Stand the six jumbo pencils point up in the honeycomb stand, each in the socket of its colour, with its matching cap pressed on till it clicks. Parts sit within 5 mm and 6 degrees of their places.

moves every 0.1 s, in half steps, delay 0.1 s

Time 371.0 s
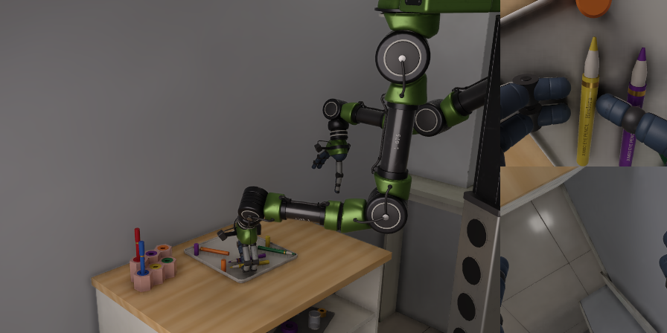C518 R568656713478595522462471588126t500425646i512573647m488573647e637590657 L498693615500600500472500596019t500518629i512482630m488483631e586629574

L504502497
Lt500495500i500505500
L504502497t500496500i500505500m500505500
Lt500501500i500505500m500502500
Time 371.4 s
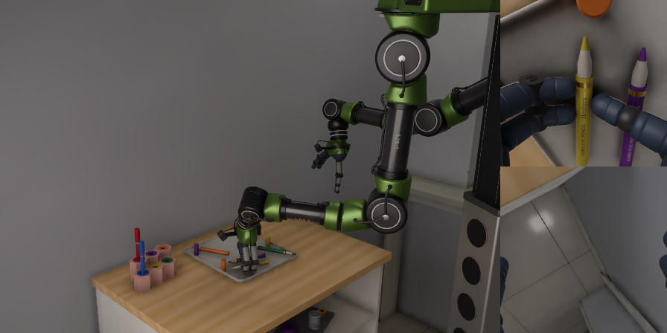C518 R568656713478595522462471588126t500425646i512573647m488573647e637590657 L498693615500600500472500596010t500514629i512486631m488488630e586630574

Lt500499499i500501499m500501499
Lt500497498i500501498m500501498
Lm500501499
hold
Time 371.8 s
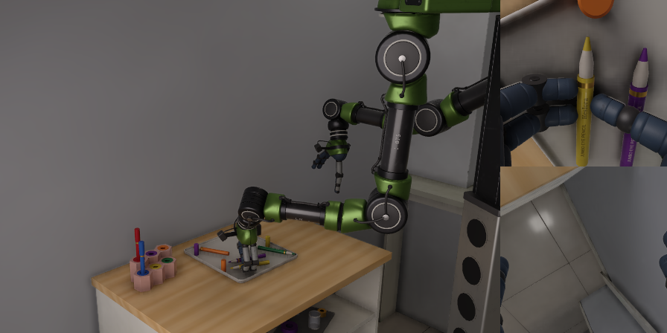C518 R568656713478595522462471588126t500425646i512573647m488573647e637590657 L498693615500600500472500596008t500513628i512487630m488489630e586630574

hold
Lt500498500
L504498497i500502500
L502494498
L502492500
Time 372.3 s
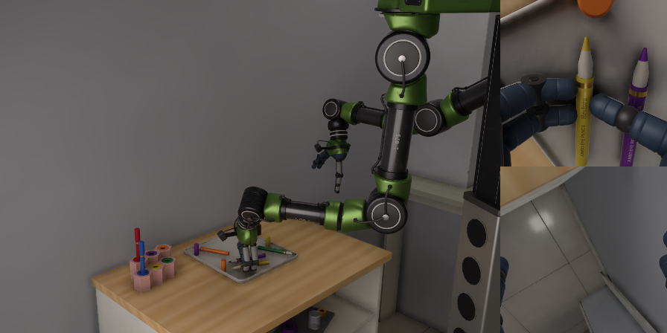C518 R568656713478595522462471588126t500425646i512573647m488573647e637590657 L498693615500600500472500596008t500513629i512487630m488489630e586630574

L502490500
L502486500t500497499i500502499m500503499
L502482498i500502499
L502478498i500502499
